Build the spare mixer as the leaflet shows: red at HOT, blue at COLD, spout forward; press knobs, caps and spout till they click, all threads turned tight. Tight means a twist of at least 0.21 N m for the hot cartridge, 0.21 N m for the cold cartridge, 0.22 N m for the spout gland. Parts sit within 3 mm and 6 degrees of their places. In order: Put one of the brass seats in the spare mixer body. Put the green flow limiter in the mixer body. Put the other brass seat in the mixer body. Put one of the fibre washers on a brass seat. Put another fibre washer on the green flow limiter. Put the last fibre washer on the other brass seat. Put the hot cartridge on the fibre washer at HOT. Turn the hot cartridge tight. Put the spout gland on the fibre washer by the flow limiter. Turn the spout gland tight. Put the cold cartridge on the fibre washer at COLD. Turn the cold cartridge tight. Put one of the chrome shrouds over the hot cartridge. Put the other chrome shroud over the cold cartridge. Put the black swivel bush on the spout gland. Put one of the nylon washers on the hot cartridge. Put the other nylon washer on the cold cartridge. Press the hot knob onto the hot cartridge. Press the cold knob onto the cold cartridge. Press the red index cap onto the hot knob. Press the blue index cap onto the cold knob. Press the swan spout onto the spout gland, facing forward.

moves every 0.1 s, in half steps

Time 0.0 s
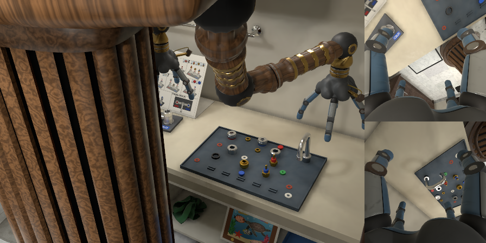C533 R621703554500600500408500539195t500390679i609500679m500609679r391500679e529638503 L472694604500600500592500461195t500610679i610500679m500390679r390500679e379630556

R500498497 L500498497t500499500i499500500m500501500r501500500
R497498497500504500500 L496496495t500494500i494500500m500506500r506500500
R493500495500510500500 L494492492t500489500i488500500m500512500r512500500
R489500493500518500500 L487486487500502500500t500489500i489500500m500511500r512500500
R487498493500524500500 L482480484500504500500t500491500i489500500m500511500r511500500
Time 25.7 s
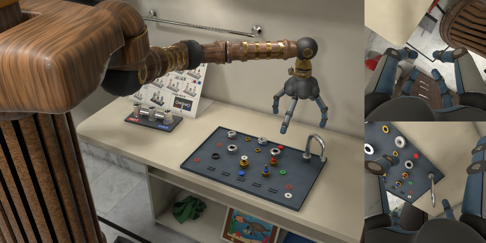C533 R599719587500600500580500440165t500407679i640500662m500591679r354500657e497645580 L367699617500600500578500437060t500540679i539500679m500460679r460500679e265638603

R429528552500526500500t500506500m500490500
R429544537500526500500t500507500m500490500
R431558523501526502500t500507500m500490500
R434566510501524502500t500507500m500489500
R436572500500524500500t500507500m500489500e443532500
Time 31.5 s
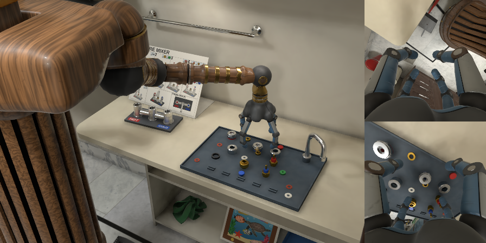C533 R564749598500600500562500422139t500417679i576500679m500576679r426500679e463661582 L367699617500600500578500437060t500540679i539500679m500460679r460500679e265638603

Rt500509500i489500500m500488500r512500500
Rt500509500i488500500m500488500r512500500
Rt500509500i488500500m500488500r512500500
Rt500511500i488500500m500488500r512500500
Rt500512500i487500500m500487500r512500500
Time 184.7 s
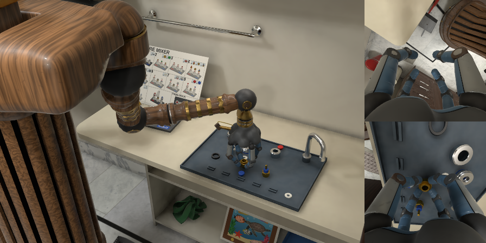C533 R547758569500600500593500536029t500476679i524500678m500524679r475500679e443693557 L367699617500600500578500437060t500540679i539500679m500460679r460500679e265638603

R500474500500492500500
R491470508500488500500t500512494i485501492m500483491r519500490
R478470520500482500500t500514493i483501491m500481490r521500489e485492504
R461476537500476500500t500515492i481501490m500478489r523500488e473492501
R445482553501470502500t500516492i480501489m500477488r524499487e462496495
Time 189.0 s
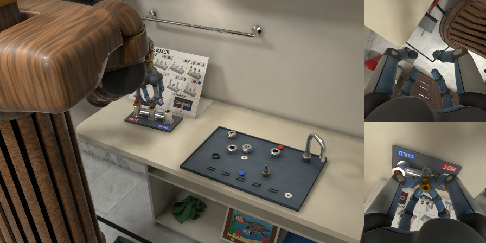C533 R448740668500600500444500583029t500477678i524501678m500525679r476501679e417671568 L367699617500600500578500437060t500540679i539500679m500460679r460500679e265638604

R502508499
R503512497
R503512497
R500508497
R500504497
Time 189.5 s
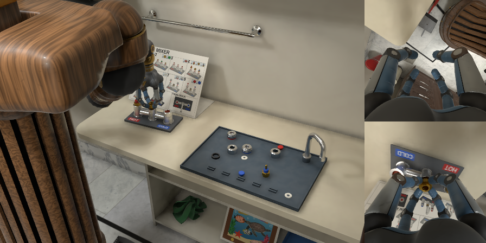C533 R449743668500600500444500583029t500477678i524501678m500525679r476501679e418672568 L367699617500600500578500437060t500540679i539500679m500460679r460500679e265638604

Rt501516492i482501491m500477488
Rt501516492
Rt501516491r524500486
Rt501516491m499477487
Rt501516491
Rt501516491
R502498496500504500500t501518490i478501488m499472484r527499484
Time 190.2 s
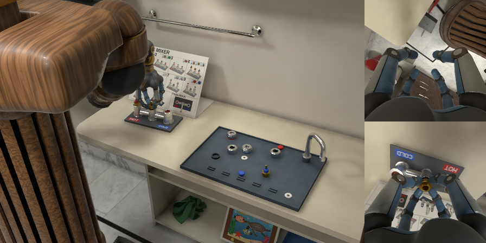C533 R449744668500600500445500583029t500477678i524501678m501525679r476502679e418672568 L367699617500600500578500437060t500540679i539500679m500460679r460500679e265638604

R502498496500526500500t501520489i475501486m499470482r530499482
R500498497500552500500t502520488m499469481
R500498497500576500500t502520488i475502486m499470482
R502498496500592500500t502520488m498470482e492478512
R502498496500598500500t502520488
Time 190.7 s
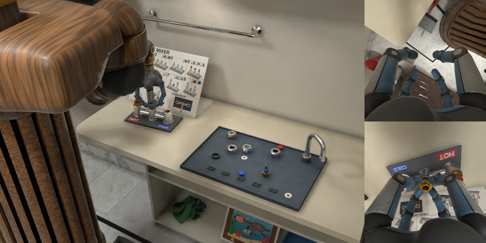C533 R448744668500600500505500600028t500477678i525500678m501525679r477502679e416669569 L367699617500600500578500437060t500540679i539500679m500460679r460500679e265638604

R502498499500600500500t502520488
R503498497500600500500t502520488e493474513
R503498497500600500500t502520488
R503498497500598500500t502520488i474503485
R503498497500596500500t502520488
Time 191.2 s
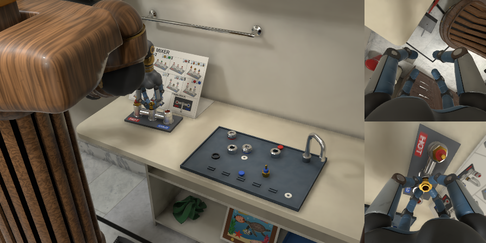C533 R448744668500600500584500554028t500477678i525500678m501525679r477502679e412664570 L367699617500600500578500437060t500540679i539500679m500460679r460500679e265638604

R503498497500594500500t502520488e496478511
R503498497500594500500t502520488
R503498497500596500500t502521488m497470482
R505498496500596500500t502521488
R505498496500596500500t502521488e499482508
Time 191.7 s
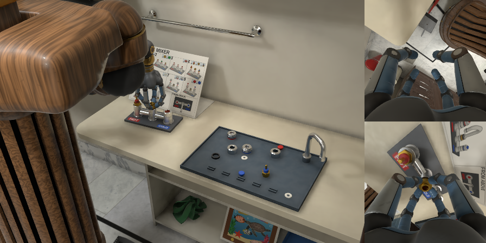C533 R448744669500600500594500467028t500477678i524500678m501524679r476501679e410660572 L367699617500600500578500437060t500540679i539500679m500460679r460500679e265638604

R503498495500594500500t502521488
R503498495500594500500t502521488
R503498495499596498500t502521488e502482509
R503498495499596498500t502521488
R503498495500596500500t502521488
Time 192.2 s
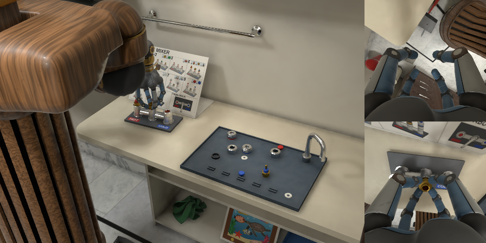C533 R448744669500600500532500405028t500477678i524500678m501524679r476501679e409655573 L367699617500600500578500437060t500540679i539500679m500460679r460500679e265638604

R503498495500586500500t502521488
R503498495500568500500t502521488e505488506
R503498495500544500500t502521488i474504486
R503498495500520500500t502521488
Rt502521488
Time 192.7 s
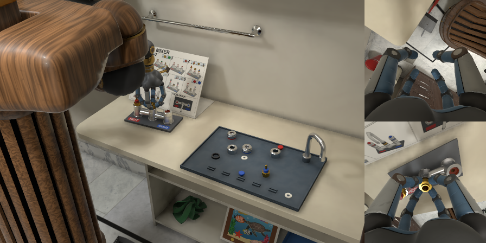C533 R448744669500600500487500401028t500477678i524501678m500524679r476501679e408653574 L367699617500600500578500437060t500540679i539500679m500460679r460500679e265638604

Rt502521488
Rt502521488i475503485
Rt501512494i485502493m499483491r517500491
Rt500501499i498500499m500498499r502500499
Rt500499500i501500500m500501500r499500500
Rt500499500i502500500m500501500r499500500
R502500496t500499500i502501500m500502500r499500500
Rt500498499i502501499m500502499r499501499
Rt500494499i506500500m500506500r494500499
Rt500494499r494500499
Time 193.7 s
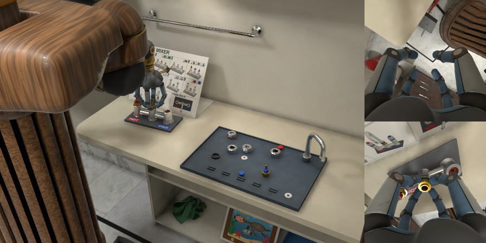C533 R449744668500600500487500401038t500471678i528501678m500528679r471501679e408653574 L367699617500600500578500437060t500540679i539500679m500460679r460500679e265638604

Rt500496500
Rt500499501r499499500
R500498497500488500500t500501501
R500498497500462500500
R500498497500434500500e513520497
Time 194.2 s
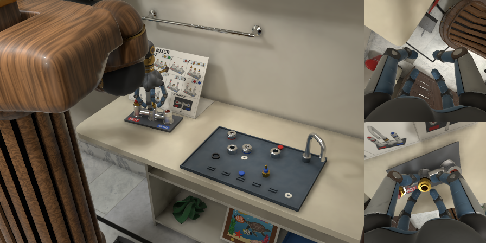C533 R449744668500600500500500400045t500468679i532501679m500532679r468500679e408654574 L367699617500600500578500437060t500540679i539500679m500460679r460500679e265638604

R503498497500412500500e529556484
R502498496500400500500e542576479
R501502494501398502500
R499502496501400502500
R500498497500402503500
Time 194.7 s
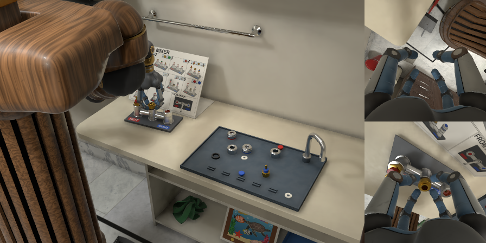C533 R449744668501600500579500439044t500468679i532500679m500532679r468500679e414668569 L367699617500600500578500437060t500540679i539500679m500460679r460500679e265638604

R500498497498402501500
R502500496500404500500
R502498499501404502500
R503498497501402502500
R502498496500402500500
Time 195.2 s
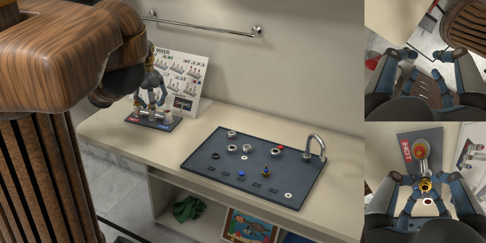C533 R449744669500600500596500528044t500468679i532500679m500532679r468500679e419673568 L367699617500600500578500437060t500540679i539500679m500460679r460500679e265638604

R500500497500402500500e518506503
R502498499498404501500
R500498497498404501500
R502498496500402500500
R500498497501402502500
